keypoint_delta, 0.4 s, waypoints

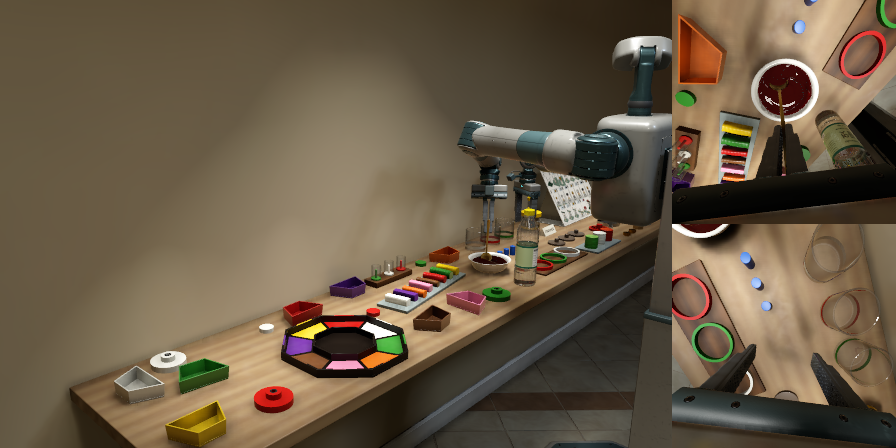R 772 643 2426, 0 100 0, -24 0 97, 94. L 555 602 2164, -6 94 -34, 98 -1 -21, 6. Base. Camera 764, 0 26 97, 100 1 0

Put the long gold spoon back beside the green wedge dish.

R498499498501499500501499500 L489498422493500502505500500 B500500500
